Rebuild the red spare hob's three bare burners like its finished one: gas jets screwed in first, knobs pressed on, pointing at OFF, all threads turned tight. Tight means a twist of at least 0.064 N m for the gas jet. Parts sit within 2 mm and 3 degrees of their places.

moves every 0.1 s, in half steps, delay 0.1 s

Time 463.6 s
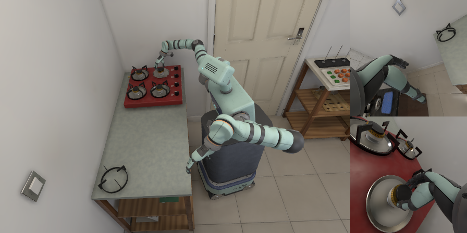C547 R447753621500600500414500449043t514512604i520567606m506567605e527695599 L508685348500600500587500549081t513510603i518411604m503410605e597671359

hold
hold
Rt500513498i499493499m500494499
Rt501500500i500501500m500499500
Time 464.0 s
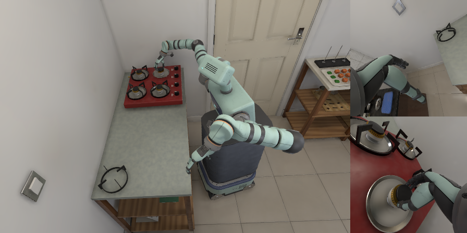C547 R447753620500600500414500449043t513512604i520567606m506567605e527696599 L508685347500600500587500549081t513510603i518411604m503410605e597671358

Rt501499500m500501500
Rt501499500i500502500m500502500
Rt500499500i500502500m500502500
Rt500498500i500503500m500503500
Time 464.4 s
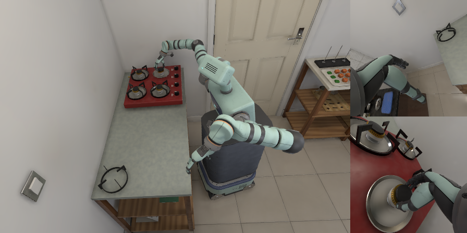C547 R447753620500600500414500449047t514509604i521569606m506568605e527696599 L508685347500600500587500549081t513510603i518411604m503410605e597671358

Rt500493500i500507500m500509500
Rt500494500i500505500m500511500
Rt499497500m500504500
hold
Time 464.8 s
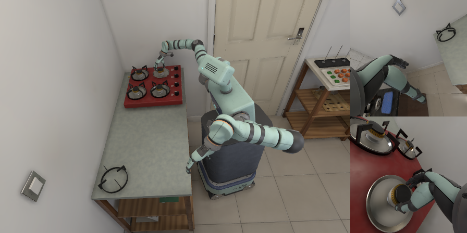C547 R447753621500600500414500449059t513504604i521574606m506576605e527696599 L508685348500600500587500549081t513510603i518411604m503410605e597671358

hold
Ri499500500
R502488499m500499500
R502476499
R502464499
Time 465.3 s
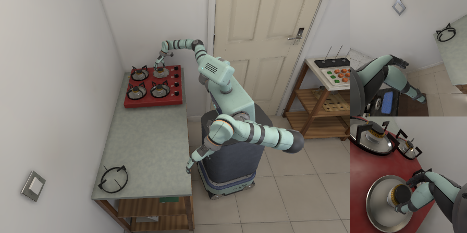C547 R447752620500600500414500449059t513503604i520575606m506576605e527695599 L508685348500600500587500549081t513510603i518411604m503410605e597671359

R502450499e504502501
R502444500
R502448500
R502464499
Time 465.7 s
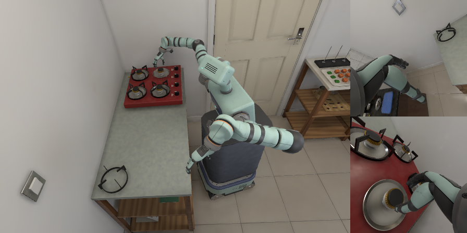C547 R447743621500600500414500449059t513503604i520575606m506575605e528695599 L508685348500600500587500549081t513510603i518411604m503410605e597671359

R502482499
hold
hold
hold
hold
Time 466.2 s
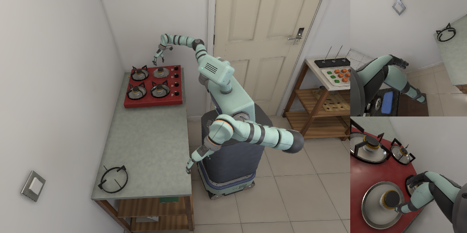C547 R447738621500600500414500449059t513503604i520575606m506575605e528694599 L508685348500600500587500549081t513510603i518411604m503410605e597671359

B500503502
B502513509
B503526519
B504539527
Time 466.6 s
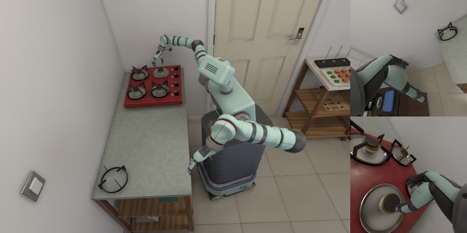C547 R444740616500600499415500448059t513503604i520575606m506575605e527694596 L511684345500600499586501551081t513510603i518411604m503410605e599671356

B505549534
B506555539
B506559542
B506559541
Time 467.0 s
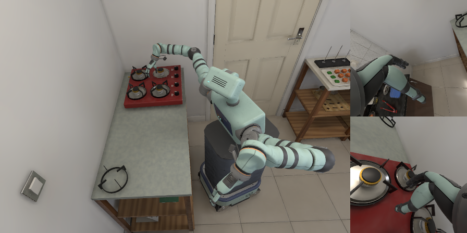C547 R434738576500600500421500439059t513503604i520575606m506575605e519694570 L530686313500600500580500560081t513510603i518411604m503410605e614671339

B505554538
B505547534
B504537527
B503525518
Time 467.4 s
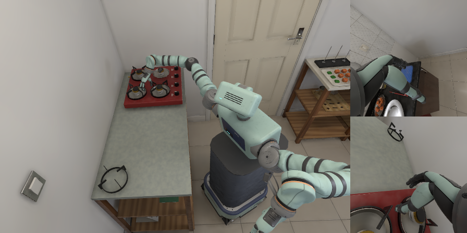C547 R428738536500600501428500430059t513503604i520575606m506575605e513694538 L554686286500600500573500569081t513510603i518411604m503410605e635671321

B502512509
B504506506
B512511511
B522520521
